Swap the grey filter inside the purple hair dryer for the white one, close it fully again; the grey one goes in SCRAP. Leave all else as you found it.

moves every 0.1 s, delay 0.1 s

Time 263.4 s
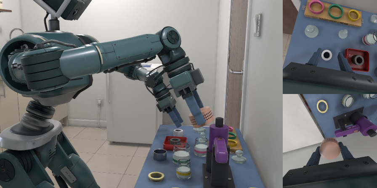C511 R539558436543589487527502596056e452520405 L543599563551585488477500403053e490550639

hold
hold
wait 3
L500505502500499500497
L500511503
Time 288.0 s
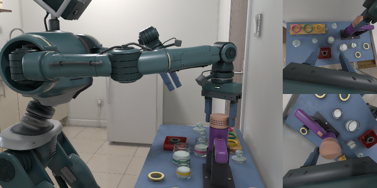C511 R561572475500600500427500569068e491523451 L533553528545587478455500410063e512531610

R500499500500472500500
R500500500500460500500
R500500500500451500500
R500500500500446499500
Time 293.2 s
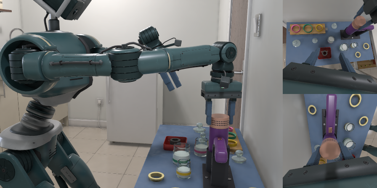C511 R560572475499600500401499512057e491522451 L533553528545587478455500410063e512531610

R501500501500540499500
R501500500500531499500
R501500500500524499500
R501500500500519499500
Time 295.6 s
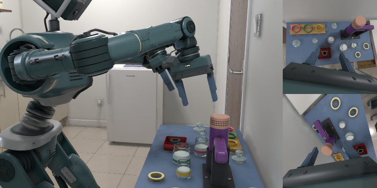C511 R539552466532594495415531542079e469514418 L533553528545587478455500410063e512532610

R469489486497493487500
R477492489498495491500
R487496494499497495500
hold
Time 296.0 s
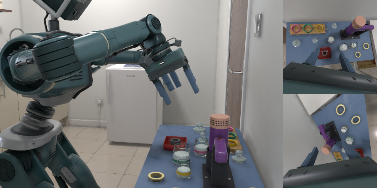C511 R528549461547588495418546534079e456515408 L533553528545587478455500410063e512532610

hold
hold
R500500500
hold
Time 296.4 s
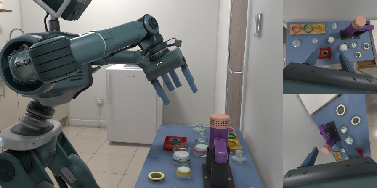C511 R528549461547588495418545534079e456515408 L533553528545587478455500410063e512531610

hold
hold
hold
hold
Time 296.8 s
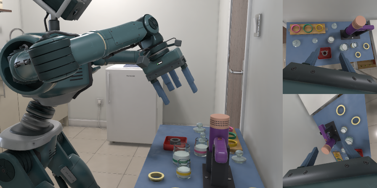C511 R528549461547588495418545534079e456515408 L533553528545587478455500410063e512531610

hold
hold
hold
hold
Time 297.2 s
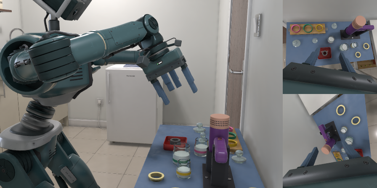C511 R528549461547588495418545534079e456515408 L533553528545587478455500410063e512531610

done
